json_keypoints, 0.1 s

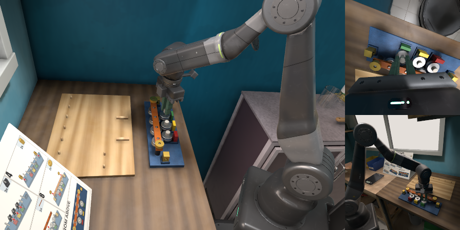R 531 -144 921, 0 0 -100, -82 58 0, 15. Base. Camera 335 555 1509, 18 -75 -64, -92 -36 17
{"arm": {"points": [531.2, -144.4, 1040.8, 545.0, -154.1, 920.7, 516.7, -134.1, 920.8]}, "base": [0.0, 0.0, 0.000]}

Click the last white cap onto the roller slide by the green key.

{"arm": {"points": [531.0, -144.1, 1034.0, 539.0, -149.7, 914.0, 522.7, -138.2, 914.1]}}
